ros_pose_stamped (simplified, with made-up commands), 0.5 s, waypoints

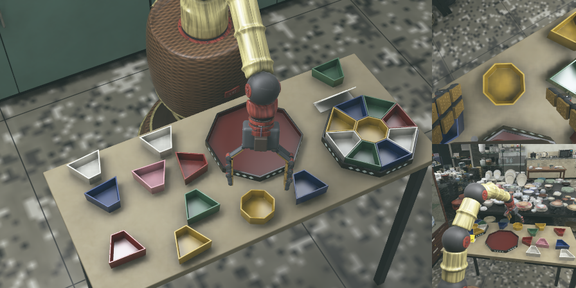R 736 -291 888, 32 -23 -92, -60 -80 0, 132. Camera 1572 -971 2439, -51 34 -79, 56 83 -1
pose: {position: {x: 0.7358, y: -0.2907, z: 0.8885}, orientation: {x: 0.929, y: -0.310, z: 0.191, w: 0.062}}
gripper: {position: 0.1320}

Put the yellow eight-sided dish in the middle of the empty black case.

pose: {position: {x: 0.7359, y: -0.2900, z: 0.8807}, orientation: {x: 0.929, y: -0.310, z: 0.191, w: 0.062}}
